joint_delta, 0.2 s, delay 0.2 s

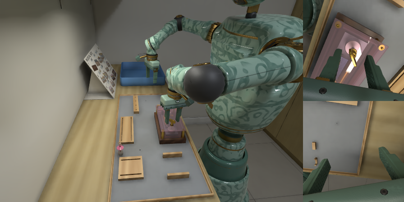R joints 112 68 -123 119 110 -84 54, 399 -334 139, 0 0 -100, 34 -94 0, 88. L joints 96 23 -110 120 103 -87 48, 349 66 105, 1 0 -100, 97 24 1, 42. Torso joints 341. Base. Camera 528 703 570, -11 -86 -49, -99 11 3

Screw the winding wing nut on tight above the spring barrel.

L516493483499500521806465 B500500500
